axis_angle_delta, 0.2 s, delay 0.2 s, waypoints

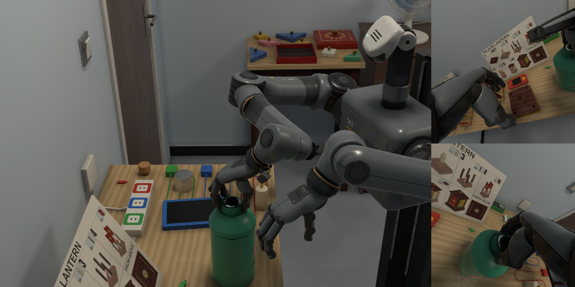R 523 66 1011, 2 -1 -100, 76 -64 2, 44, tips 14 16 123, 26 75 125, 6 79 125, -14 67 121. L 487 310 1089, -1 1 -100, -100 8 1, 70, tips 17 -4 123, 28 -90 125, 6 -90 125, -16 -90 121. Camera 862 1086 1818, -25 -83 -51, -95 31 -4

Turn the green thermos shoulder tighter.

right position: 0.0 0.0 -0.6; rotation: 0.43 0.78 0.46 1.9; gripper: 3.0; thumb: 0.3 1.9 -0.3; index: -0.1 -1.2 -0.2; middle: 0.0 -0.9 -0.1; ring: 0.0 0.0 0.0
left position: 0.1 0.1 -0.1; rotation: -0.45 0.70 0.55 0.1; gripper: 7.1; thumb: 0.0 0.0 0.0; index: 0.0 0.0 0.0; middle: 0.0 0.0 0.0; ring: 0.0 0.0 0.0
